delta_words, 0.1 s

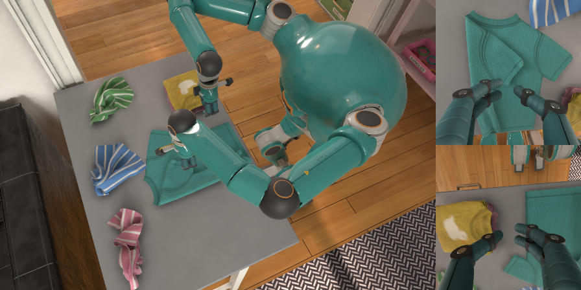R -23 949 694, -5 99 11, 40 12 -91, 18, tips 0 -18 145, 12 18 146, -12 17 146. L -88 950 497, -5 99 10, -41 -11 91, 18, tips 0 17 145, 12 -17 146, -12 -18 146. Base. Camera 1740, 2 87 50, 100 -2 0

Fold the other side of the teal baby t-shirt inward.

R left 46 up 4 away 14 tipnear 3 tipright 1 open 3t500498501i500500500m500501501 L right 40 up 4 near 7 tipnear 3 tipright 2 open 4t500502501i500498500m500498501 B500500500
